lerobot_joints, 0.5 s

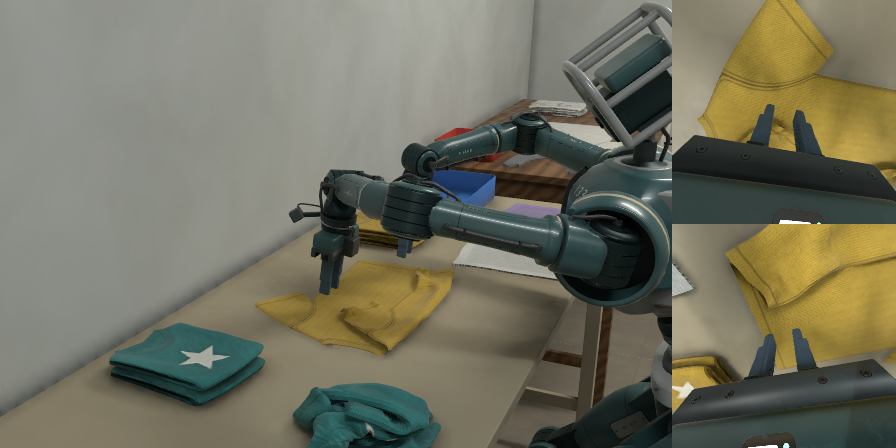R joints 103 32 -103 92 -86 80 -120, 516 -129 61, 13 1 -99, 0 100 0, 25. L joints 103 24 -107 75 99 -77 48, 576 130 59, 14 -1 -99, -2 -100 0, 28. Torso joints 244. Base. Camera -97 1527 676, 41 -86 -30, -90 -43 0
{"right_j1.pos": 102.7, "right_j2.pos": 31.8, "right_j3.pos": -102.5, "right_j4.pos": 92.5, "right_j5.pos": -85.7, "right_j6.pos": 79.9, "right_j7.pos": -120.3, "right_grip.pos": 22, "left_j1.pos": 103.4, "left_j2.pos": 24.5, "left_j3.pos": -107.3, "left_j4.pos": 75.3, "left_j5.pos": 99.1, "left_j6.pos": -76.6, "left_j7.pos": 47.8, "left_grip.pos": 25, "t1.pos": 244.2, "forward.pos": 0.0, "left.pos": 0.0, "turn_left.pos": 0.0}

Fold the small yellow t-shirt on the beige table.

{"right_j1.pos": 100.7, "right_j2.pos": 26.8, "right_j3.pos": -101.7, "right_j4.pos": 79.2, "right_j5.pos": -84.3, "right_j6.pos": 81.0, "right_j7.pos": -128.5, "right_grip.pos": 25, "left_j1.pos": 100.4, "left_j2.pos": 22.5, "left_j3.pos": -104.7, "left_j4.pos": 66.6, "left_j5.pos": 97.8, "left_j6.pos": -73.4, "left_j7.pos": 31.2, "left_grip.pos": 29, "t1.pos": 244.2, "forward.pos": 0.0, "left.pos": 0.0, "turn_left.pos": 0.0}
